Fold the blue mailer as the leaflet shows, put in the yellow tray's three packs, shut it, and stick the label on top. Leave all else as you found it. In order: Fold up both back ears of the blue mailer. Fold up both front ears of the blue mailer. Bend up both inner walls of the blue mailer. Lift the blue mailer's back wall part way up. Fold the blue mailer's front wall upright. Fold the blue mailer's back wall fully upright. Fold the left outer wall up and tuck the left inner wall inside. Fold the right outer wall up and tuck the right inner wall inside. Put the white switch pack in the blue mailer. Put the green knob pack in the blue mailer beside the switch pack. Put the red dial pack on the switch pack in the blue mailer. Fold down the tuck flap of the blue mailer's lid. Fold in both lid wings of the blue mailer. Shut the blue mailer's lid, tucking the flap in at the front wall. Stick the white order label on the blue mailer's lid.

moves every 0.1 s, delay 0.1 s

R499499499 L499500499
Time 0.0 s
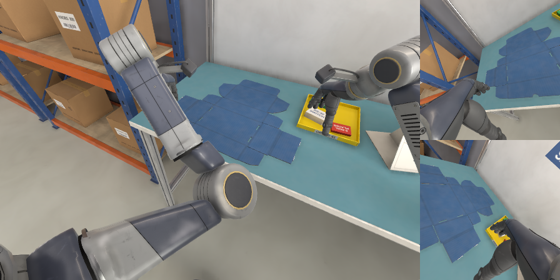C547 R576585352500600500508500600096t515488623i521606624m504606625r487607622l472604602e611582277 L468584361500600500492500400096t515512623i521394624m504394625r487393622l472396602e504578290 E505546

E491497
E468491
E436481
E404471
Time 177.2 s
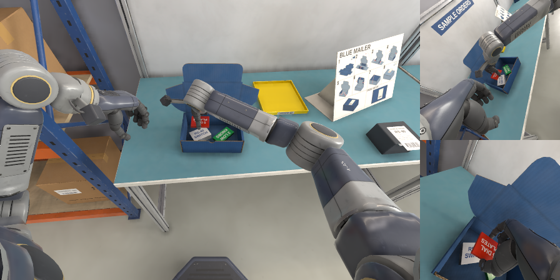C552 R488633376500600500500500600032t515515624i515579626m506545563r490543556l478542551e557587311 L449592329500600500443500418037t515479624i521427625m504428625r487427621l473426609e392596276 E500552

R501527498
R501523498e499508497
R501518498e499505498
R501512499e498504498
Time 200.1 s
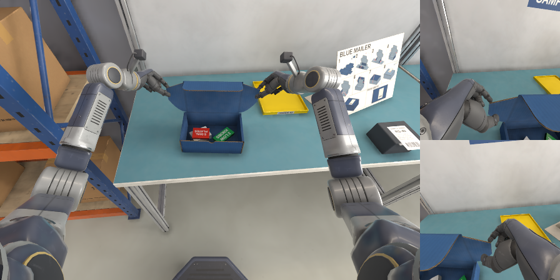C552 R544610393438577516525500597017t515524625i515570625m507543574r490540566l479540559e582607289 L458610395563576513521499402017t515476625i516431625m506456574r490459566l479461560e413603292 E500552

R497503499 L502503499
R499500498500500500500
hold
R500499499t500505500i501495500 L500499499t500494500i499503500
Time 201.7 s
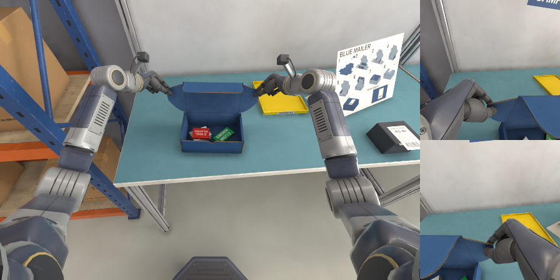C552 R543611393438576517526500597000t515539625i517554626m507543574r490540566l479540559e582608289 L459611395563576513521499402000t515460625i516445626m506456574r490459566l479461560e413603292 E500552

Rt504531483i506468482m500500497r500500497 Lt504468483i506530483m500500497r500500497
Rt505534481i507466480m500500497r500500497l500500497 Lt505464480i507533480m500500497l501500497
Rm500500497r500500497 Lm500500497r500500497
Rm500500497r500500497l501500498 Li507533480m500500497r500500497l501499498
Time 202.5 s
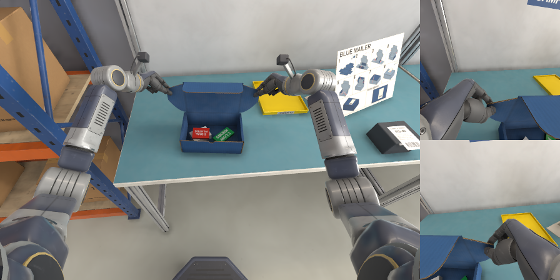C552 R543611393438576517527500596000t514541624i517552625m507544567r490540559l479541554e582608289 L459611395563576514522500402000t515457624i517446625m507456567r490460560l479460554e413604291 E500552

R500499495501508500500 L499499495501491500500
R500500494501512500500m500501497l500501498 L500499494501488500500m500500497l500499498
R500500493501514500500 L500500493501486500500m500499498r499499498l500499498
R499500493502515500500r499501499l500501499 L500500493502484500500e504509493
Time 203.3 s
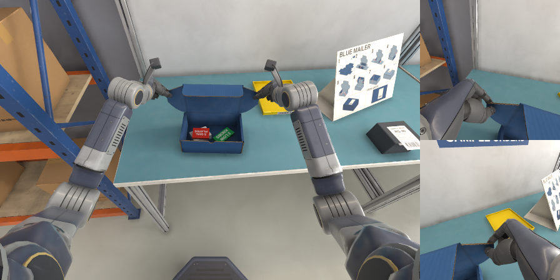C552 R542612389450575544563497577000t513542623i517552625m507545563r490542556l478542551e575617283 L460612391552575541559503420000t513457624i517446625m507455563r490458556l478458551e418612285 E500552

R494501487499512500500 L505501487499488500500t509466481m500500499r500499500
R492500487499509500500 L506500487499491500500
R492499490499505500500 L507499490499494500500
R493499493499502500500t510531483i507466479 L507499493
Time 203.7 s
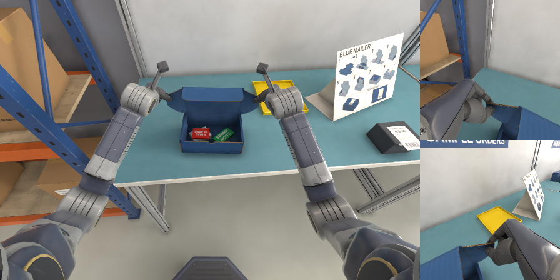C552 R541612384457575550575498567000t512543623i516553626m507545563r490543556l478542551e572619281 L460612386545575548571502430000t512456623i517446625m507455563r490458556l478458551e422615284 E500552

L506499495499500500500
R494500498 L506500497t510468483
hold
Rt511530484i507465479
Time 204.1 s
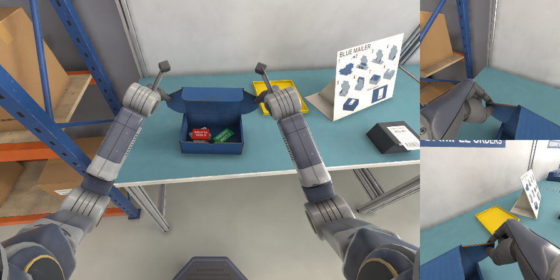C552 R541612384458576550576499566000t512543623i517553626m507545563r490543556l478542551e572619281 L460612385544576548573501431000t512455623i517445626m507455563r490457556l478458551e422615284 E500552

hold
R492499495500499500500 L508500495t511469483
R489500492500500500500 L511500491500501499500
R483500488500501500500 L516500487501499499500
R478500484501503500500 L521500484501497500500
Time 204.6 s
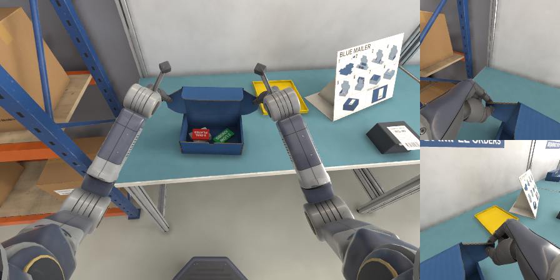C552 R540612382459576551577499564000t514543623i517553626m507545563r490543556l478542551e570620280 L462612383544575549573501432000t513455623i516445626m507455563r490457556l478458551e423616283 E500552

R475501484501505500500 L525501484501495500500
R474503487502506501500 L526503485502494500500e511503501
R477507487504504501500 L523507485505496500500
R482511484507502500500t505533482i508466480 L517511483507498499500
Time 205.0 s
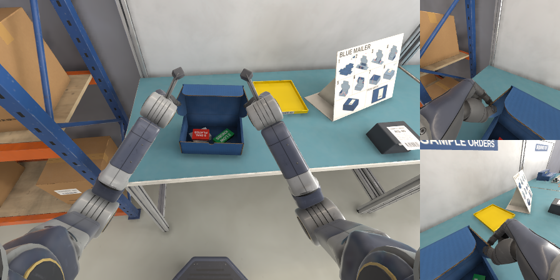C552 R531613376464574557583497556000t519541624i516553626m507545563r490543556l478542551e565622279 L470613378539574555580504440000t519457624i516445625m507455563r490457556l478458551e428619282 E500552

R487516482510500500500 L511516481509500499500
R490521481511498500500t502532482i508465479 L507521481511501499500t502467482
R493524481511498500500 L505524481512502499500
R495526483512497501500t500532483 L504526483512503499500
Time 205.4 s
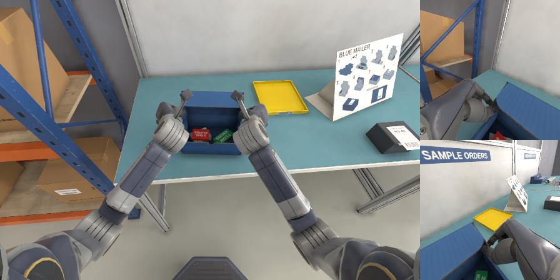C552 R529619370467563570585487552000t521541624i516553626m507545563r490543556l478542551e562630261 L472619371537563568582513444000t520457624i516445625m507455563r490457556l478458551e431628265 E500552

R496526486512497501500 L504526486511503499500t501467482
R495526488510497500500 L504525488510503499500
R495521492507497500500 L504520492508503499500
R496515495504498501500t499531483 L504514494505502499500t500467482
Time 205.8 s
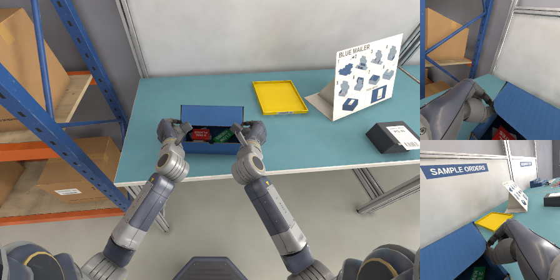C552 R529627364467550580584477549000t521541624i516553626m507545563r490543556l478542551e556633243 L472628366538550578581522446000t520457624i516445625m507455563r490457556l478458551e439633245 E500552

R496510497502498501500 L504509497
Lt499467482i508535479
R496504499t498531483i508464478
hold
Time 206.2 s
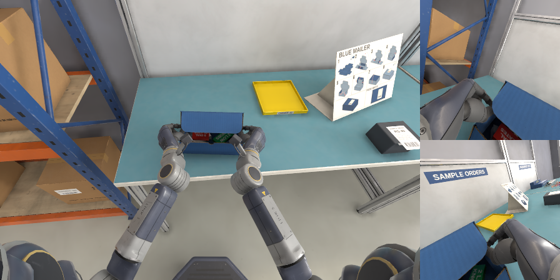C552 R529629363467546582584475548000t521541624i516553626m507545563r490543556l478542551e555634240 L472630365537547580582524448000t520457624i516445625m507455563r490457556l478458551e441633242 E500552

Lt498475488i506528486
Rt497532483 Lt499491497i502510497
Lt500501500i500499500
Lt500502500i500498500
Rt496531483 Lt500503499i500497499
Lt500504499i500497499
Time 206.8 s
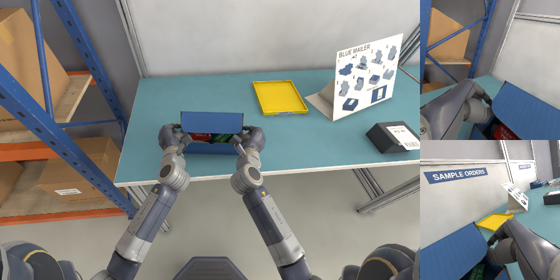C552 R529629363467546582584475548000t521541624i516553626m507545563r490543556l478542551e555634240 L472630365538547579581524447000t520460625i516442626m507455563r490457556l478458551e441633242 E500552

Lt497508500i499495499m500501505r500501502l500501501
Lt496506501m500501504r500502506l501502505
Li499497500m500501508r500500505l500501504
Rt495532483i508464477 Lt497502500m500500505r500501503l500501503
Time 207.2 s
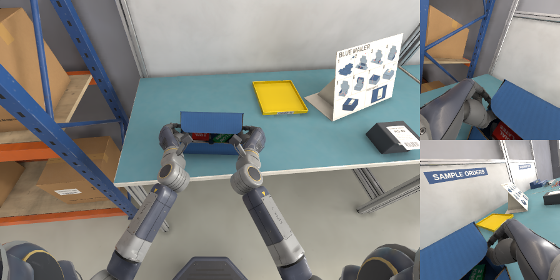C552 R529629363467546582584475548000t520541624i516553626m507545563r490543556l478542551e554633240 L473630365539547579581523446006t517467625i515437625m507456567r490459560l479460554e441633242 E500552

L500499498i500500501r500500502l500500502
L498499494i500502500m500500502r500500502
L496499489m499500502r500500502l501500502
Rt494532483 L490497483i500503500m499500502r500500502
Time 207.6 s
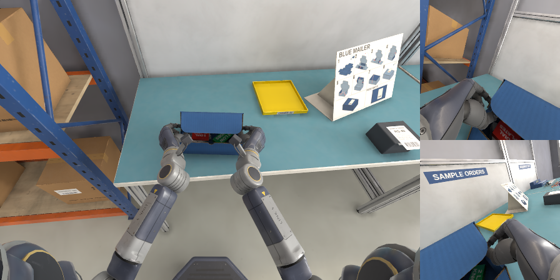C552 R529629363467546582584475548000t520541624i516553626m507545563r490543556l478542551e554633240 L472630363539548579581523446007t515468624i515436626m507457571r490459563l478460557e444633238 E500552

L484493480m500500502r500500502l500500502
L479490483499501501500m500500502r500500502
L477488489498502502500l500500501
L481486496494503504500r500501501
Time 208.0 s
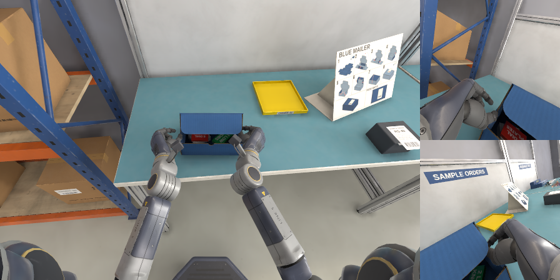C552 R528629363467546582584475548000t520540624i516553625m507545563r490543556l478542551e554634240 L465627356540549578580523445006t515468624i515438626m506457574r490459565l478460559e453632227 E500552

Rt493532483i507464477 L488485501490505506500
L494484504488508507500
L499484505486509508500
L500484505485509508500
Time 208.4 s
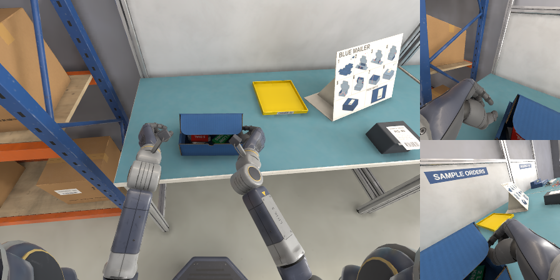C552 R528629363466546582584476548000t519540624i517553625m507545563r490543556l478542551e554634240 L461621356541564565572521434006t515468624i515439626m506457574r490460566l478460559e443634241 E500552

L499484505486508508500
L499484505486508508500e464485555
Rt492532483i507463476 L500485506486509508500
L501488509487510507500
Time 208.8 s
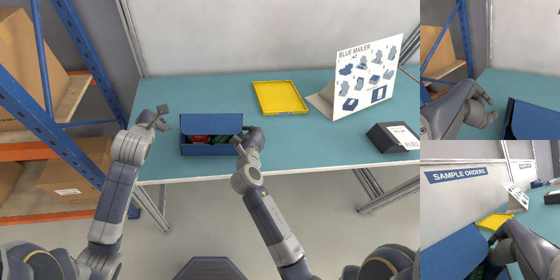C552 R528629363466546582584476548000t519540624i517553625m507545563r490543556l478542551e555633240 L461615358539581544561513422006t515468624i515439626m506457574r490460566l478460559e428628264 E500552

L503491513489512505500
L506495518492514503500
L509499522494516501500
L510501524495518500500
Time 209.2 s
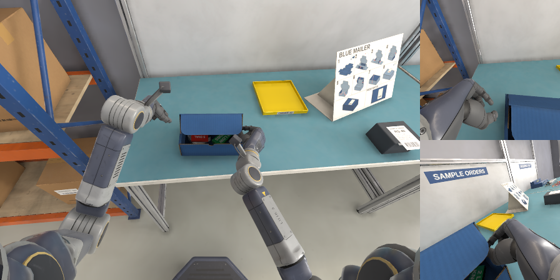C552 R528629363466546582584476548000t519540624i517552625m507545563r490543556l478542551e555633239 L463612364540589523543504410006t515468624i515439626m506457574r490460566l478460559e421619279 E500552

Rt491532483 L511502525495518499500
L511503526496517499500
L511503526496517499500
L511502526496518499500
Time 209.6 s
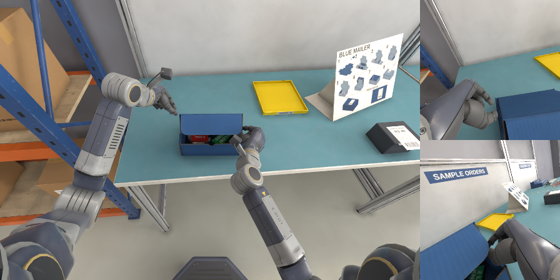C552 R528629363466546582584476548000t519540624i517552625m507545563r490543556l478542551e555633239 L468613375544590504517496401006t515468624i515439626m506457574r490460566l478460559e420610290 E500552

L512503525496518499500
L512503524496517499500
Rt490532483 L512503522497515499500
L508502513498509500500
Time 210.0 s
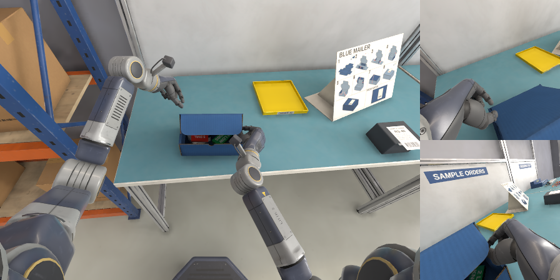C552 R528629363466546582584476548000t519540624i517552625m507545563r490543556l478542551e554633239 L473614386544589485489489401006t515468624i515439626m506457574r490460566l478460559e424598301 E500552

hold
hold
hold
hold
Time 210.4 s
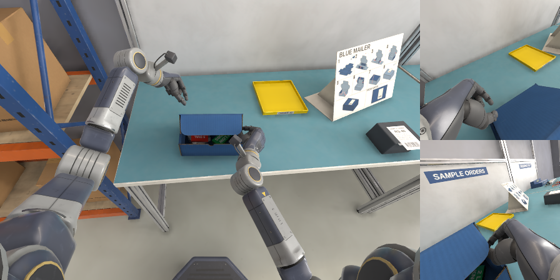C552 R528629363466546582584476548000t518540624i517552625m507545563r490543556l478542551e554633239 L474615388543588482484488402006t515468624i515439626m506457574r490460566l478460559e425597303 E500552

hold
L516503502499503499500
L532507504499505499500
L541510500499504500500e518495508
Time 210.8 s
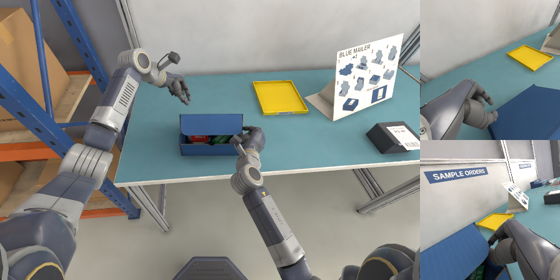C552 R529629363466546582584476548000t518540624i517552625m507545563r490543556l478542551e555633239 L481617389543588479480487403006t515468624i515439626m506457574r490460566l478460559e429595305 E500552

L543512494
L535512491
Rt496525489i505471484 L523511490
Rt496509497i502489496 L510508492
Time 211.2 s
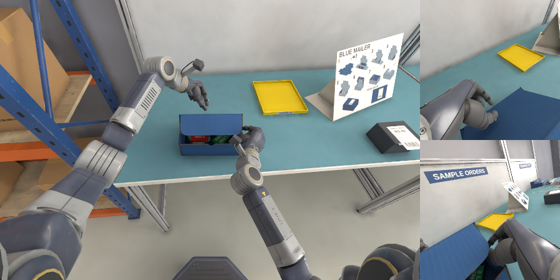C552 R528629363466546582584476548000t518540624i517552625m507545563r490543556l478542551e554633239 L496622386543588478479486403006t515468624i515439626m506457574r490460566l478460559e434597305 E500552

Rt500499500i500501500 L502504494
Rt499498500i499502500 L500502496
R498502499t499497500i499503500
R499501495t499496500i500503500
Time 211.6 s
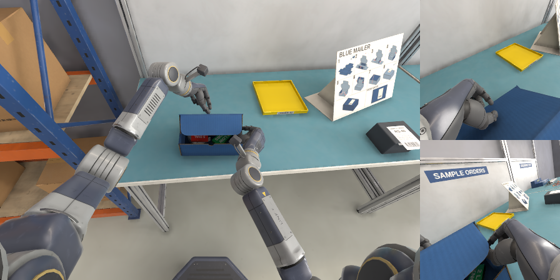C552 R528630363466547581584476549000t518537624i516556626m507545563r490543556l478542551e554633239 L497623385543588479479486403005t515468624i515439626m506457574r490460566l478460559e434599304 E500552

R501499489t498495500i499506499m500501503r500498503l501498502 L499499499
R505495480m500499504l500499503
R507491473t498498500m500499508r500498507l501498506
R506486469t498499500i500501500m499500505r500500504e478492465
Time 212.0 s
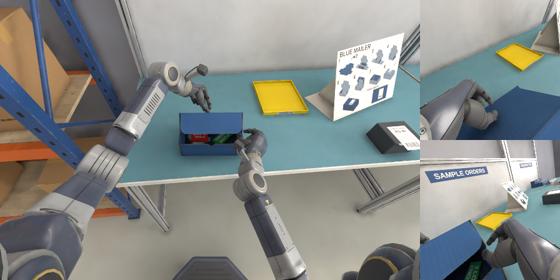C552 R530628355465547581583476550005t517533624i515562625m507544568r490541560l478540555e549632228 L497623385543588478479486403005t515467624i515439626m506457574r490460566l478460559e434599304 E500552

R502481469500499499500m499501504r500500503l500500503
R495480475500497496500m500500502r500500502l500500502
R488482482500494493500i500499500m500500502r500500502l500500502
R484487491500491490500m500500502r500500502 Lt499502501
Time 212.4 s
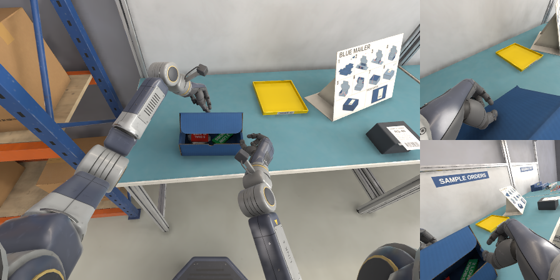C552 R528620344464550579579472554006t515532624i516562625m506544572r490541564l478539558e544629217 L497623385543588478479486403004t515467624i515439626m506457574r490460566l478460559e434599304 E500552

R483491498500489488500m500500502r500500502
R483492501500489486500
R482493501500489486500r500499501
R482492501501488486500 Lt499502500
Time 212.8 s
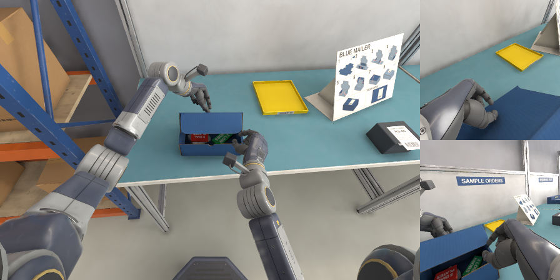C552 R520617344462558573562457566005t515532624i516561625m506544574r490541566l478539559e547630220 L497623385543588478479486403004t515467625i515439626m506457574r490460566l478460559e434599304 E500552

R483492501500488486500
R483493501500488487500 Lt499503500
R482493501500488487500
R483492501500489487500
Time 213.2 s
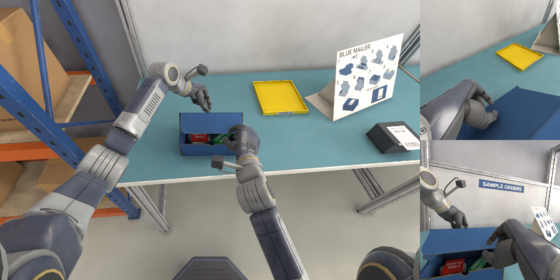C552 R512614344463565566539446575005t515532624i516561625m506544574r490540566l479539559e551632228 L497623385543588478479486403005t515467624i515439626m506457574r490460566l478460559e434599304 E500552

R484493501500490487500 Lt498503501
R488495500500492491500
R493497500500495494500
R497498499
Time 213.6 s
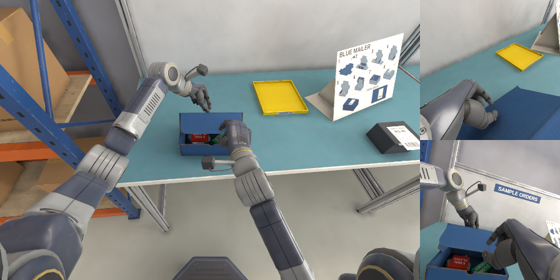C552 R507612345465571561521442579005t515532624i516561625m506544574r490540566l479539559e553633235 L497623385543588478479486403005t515467624i515439626m506457574r490460566l478460559e434599304 E500552

hold
hold
hold
R499502501500499500500 L499500498t498504501
R497506503500498500500 L498500497500499500500
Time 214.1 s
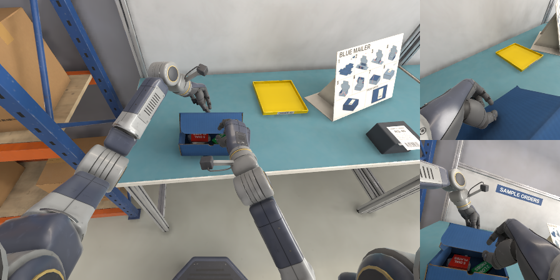C552 R506612345465571561520442579005t515532624i516561625m506544574r490540566l479539559e553633235 L497623385543588478479486403004t515467624i515439626m506457574r490460566l478460559e434599304 E500552

R495510506500497500500 L497499496500497500500
R494514508500496500500 L497499495501496500500
R495514508 L497500496t499505500
R497514507500499501500 L498501496500499500500
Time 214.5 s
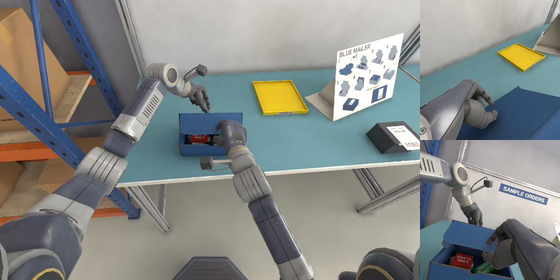C552 R504618348462571559516442580005t515532624i516561625m506544574r490540566l479539559e554633236 L496623384544588481483487402004t515466625i515439626m506457574r490460566l478460559e433601302 E500552

R498513506 L499501495t498506500
R499512505500499500500 L500501495
R500510504 L500502495t498508502
R500509504 L500504495t498508502
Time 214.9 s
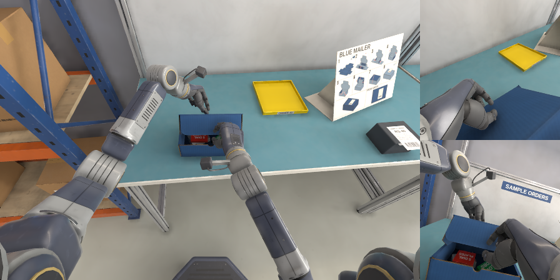C552 R503623351461571559516442580005t515532624i516561625m506544574r490540566l479539559e553633236 L495624383544588481484487402003t515466623i515439626m506457574r490460566l478460559e432602301 E500552

R500508505 L500504494
R500508504i499502501 L500505494t498509502
R500507502i499503501 L501506494
R500507500i499504501 L501507493t498510502
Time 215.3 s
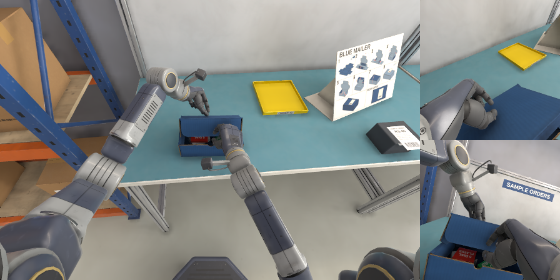C552 R503627353461571559516442580004t515532624i516559625m506544574r490540566l479539559e553633236 L495625381544588481484487402003t516465623i515439626m506457574r490460566l478460559e432603300 E500552

R500507499i499505501 L501508492t497511502
R500507497 L501509493
R500507496 L501509493t497512503
R500507495i499506502 L501509493t497513503
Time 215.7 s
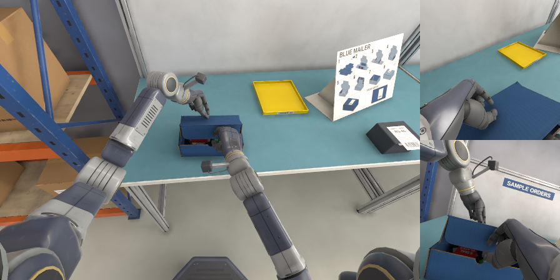C552 R503631353461571559516442580004t515532624i516559625m506544574r490540566l479539559e553633234 L495627380544588481484487402003t516465623i515439626m506457574r490460566l478460559e432605298 E500552

R501507495 L501510493
R501506496i499506501 L501510493t497514503
R500505497m500500501 L501509494t496515503
R500503498 L501508495
